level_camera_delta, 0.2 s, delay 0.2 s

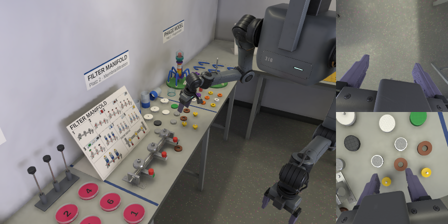R 89 799 1234, -22 95 21, 64 -3 77, 56. L 411 842 564, 0 100 0, -65 0 76, 94. Base. Camera 904, 0 56 83, 100 0 0

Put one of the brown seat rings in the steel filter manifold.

R520532589507507511500 L500500500 B500500500
